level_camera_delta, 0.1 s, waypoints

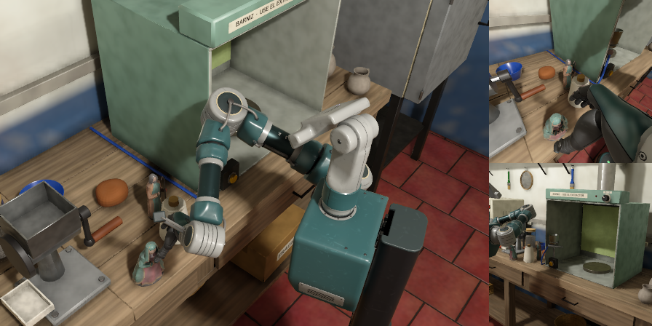R -154 1023 834, -55 83 6, 10 0 99, 85, tips 15 -3 125, 21 97 125, 4 96 125, -12 97 122, -28 97 106. Camera 1183, 3 67 74, 100 -5 0

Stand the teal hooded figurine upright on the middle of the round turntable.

R490525509499496500499t501501499i500499499m500499500r500500500l500500500
